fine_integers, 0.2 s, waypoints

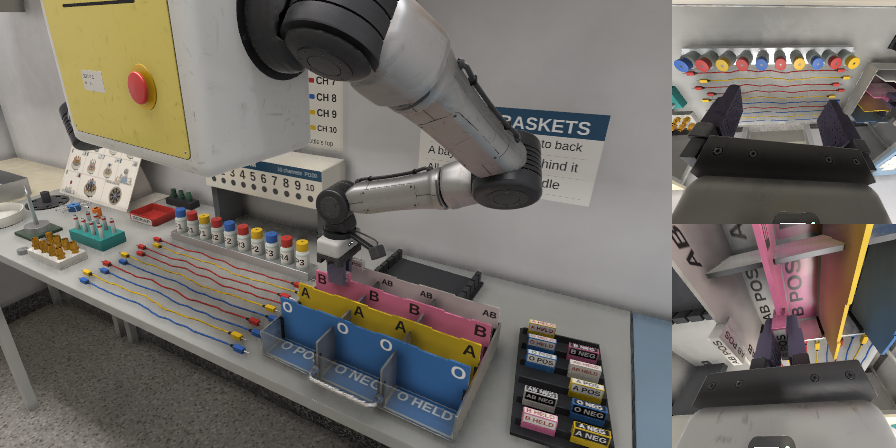R 301 -28 109, 0 0 -100, -100 -9 0, 12. L 394 368 309, 6 -6 -100, -6 -100 5, 94. Base. Camera -354 -528 609, 72 56 -41, 61 -79 -1
30139,-2808,10928,-23227,21143,58,1221,39360,36821,30921,30822,-920,906,9400,0,0,0

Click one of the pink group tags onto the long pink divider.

30044,-2889,10781,-23205,21131,45,2721,39315,36894,30969,30827,-918,901,9400,3,-20,8
